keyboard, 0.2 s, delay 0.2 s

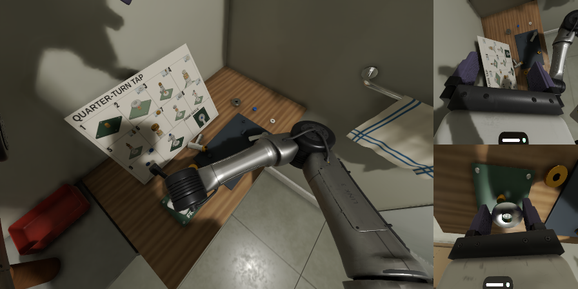R -100 509 95, -20 97 11, 40 -2 91, 59. L -132 57 296, 50 70 52, 49 27 -83, 94. Base. Head -4 62. Camera 575, 0 88 48, 100 0 0

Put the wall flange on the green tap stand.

R> a4 f4 x10
